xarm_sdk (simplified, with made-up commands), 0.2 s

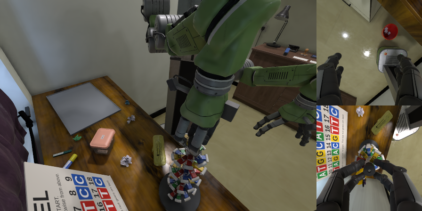R 608 59 302, 0 0 -100, -91 42 0, 19, tips 18 -17 147, 18 18 147, -18 18 147, -18 -17 147. L 358 390 156, 0 0 -100, 0 -100 0, 126, tips 18 74 147, 18 -74 147, -18 -74 147, -18 74 147. Base. Camera 840 27 579, -76 -19 -63, -27 96 3
right.set_servo_cartesian([608.1, 59.0, 302.3, 179.9, -0.3, -114.9])
right.set_gripper_position(128)
right.move_thumb(18.3, -17.2, 146.9)
right.move_index(18.4, 17.8, 146.6)
right.move_middle(-18.4, 17.5, 146.7)
right.move_ring(-18.4, -17.5, 146.7)
left.set_servo_cartesian([358.5, 390.2, 155.8, 179.9, 0.1, 0.0])
left.set_gripper_position(850)
left.move_thumb(18.4, 74.0, 146.6)
left.move_index(18.4, -74.1, 146.5)
left.move_middle(-18.4, -74.1, 146.5)
left.move_ring(-18.4, 74.1, 146.5)
base.move(0.0, 0.0, 0.0)

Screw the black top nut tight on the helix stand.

right.set_servo_cartesian([608.7, 59.9, 302.8, 180.0, -0.1, -86.2])
right.set_gripper_position(132)
right.move_thumb(18.3, -17.4, 147.1)
right.move_index(18.4, 18.0, 146.8)
right.move_middle(-18.4, 17.6, 146.7)
right.move_ring(-18.4, -17.4, 146.8)
left.set_servo_cartesian([358.6, 390.3, 155.7, 180.0, 0.1, 0.0])
base.move(-0.2, 0.0, 0.0)
